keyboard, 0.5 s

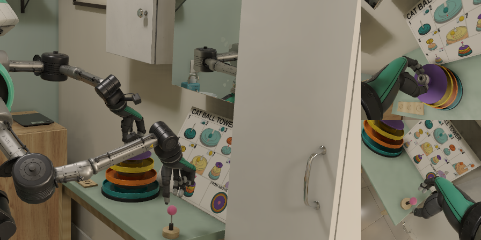R 7 576 1481, -1 100 0, 43 1 90, 53, tips 15 13 124, 24 81 125, 6 81 125, -10 40 66, -21 39 60. L -132 524 1807, 1 100 -1, -58 0 -81, 37, tips 15 -20 124, 24 -72 125, 6 -73 125, -10 -40 60, -22 -40 54. Base. Camera 696, 1 24 97, 100 -5 0

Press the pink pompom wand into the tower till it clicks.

R> x1 L> a1 r1 q40 ring 0 0 3 little 1 1 3
